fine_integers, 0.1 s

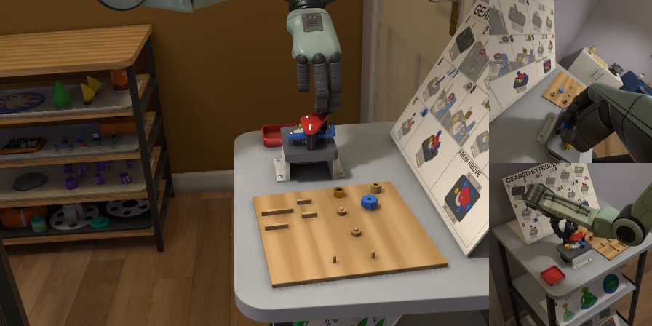R 571 -61 122, 0 0 -100, -27 -96 0, 16, tips 20 38 148, 31 72 150, 9 73 149, -13 49 71. Camera 193 -927 483, 22 86 -45, 96 -28 -7
57146,-6088,12242,31113,-4289,0,1591,2030,3751,14793,3085,7246,14972,860,7257,14921,-1325,4916,7129

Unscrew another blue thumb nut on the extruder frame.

57200,-6109,12281,31362,-1699,0,11,2331,7101,13443,2785,5496,14321,660,5657,14221,-1325,5011,6837
